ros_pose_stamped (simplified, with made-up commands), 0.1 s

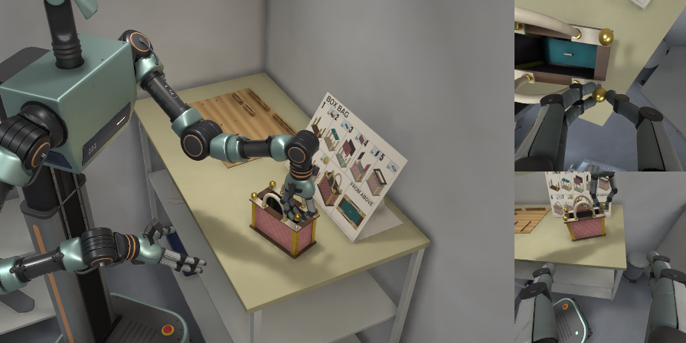R 412 -153 216, 50 71 -50, 82 -58 -1, 126, tips 0 -75 146, 12 74 147, -12 74 147. L 627 116 166, 1 1 -100, 94 -35 0, 12, tips 0 16 145, 12 -14 146, -12 -12 146. Base. Camera 922 -1027 1251, -27 74 -62, 94 35 1
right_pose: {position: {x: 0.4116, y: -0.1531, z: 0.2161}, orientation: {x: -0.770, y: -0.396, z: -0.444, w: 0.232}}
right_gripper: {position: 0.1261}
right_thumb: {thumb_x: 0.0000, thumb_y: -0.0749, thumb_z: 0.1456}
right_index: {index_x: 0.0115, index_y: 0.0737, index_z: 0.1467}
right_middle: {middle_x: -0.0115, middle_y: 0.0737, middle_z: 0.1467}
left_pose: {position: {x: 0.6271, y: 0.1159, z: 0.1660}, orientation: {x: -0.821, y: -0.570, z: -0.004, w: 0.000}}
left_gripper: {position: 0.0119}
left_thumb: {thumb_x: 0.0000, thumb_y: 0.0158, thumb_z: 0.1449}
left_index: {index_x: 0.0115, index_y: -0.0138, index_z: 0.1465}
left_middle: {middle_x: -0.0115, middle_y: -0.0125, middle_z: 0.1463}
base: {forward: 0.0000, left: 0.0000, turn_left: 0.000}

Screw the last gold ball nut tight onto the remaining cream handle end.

right_pose: {position: {x: 0.4116, y: -0.1531, z: 0.2160}, orientation: {x: -0.770, y: -0.396, z: -0.444, w: 0.231}}
right_index: {index_x: 0.0115, index_y: 0.0736, index_z: 0.1468}
right_middle: {middle_x: -0.0115, middle_y: 0.0736, middle_z: 0.1468}
left_pose: {position: {x: 0.6282, y: 0.1180, z: 0.1660}, orientation: {x: -0.822, y: -0.570, z: -0.004, w: 0.000}}
left_gripper: {position: 0.0001}
left_thumb: {thumb_x: 0.0000, thumb_y: 0.0057, thumb_z: 0.1409}
left_index: {index_x: 0.0115, index_y: -0.0059, index_z: 0.1434}
left_middle: {middle_x: -0.0115, middle_y: -0.0059, middle_z: 0.1436}
base: {forward: 0.0000, left: -0.0001, turn_left: 0.000}
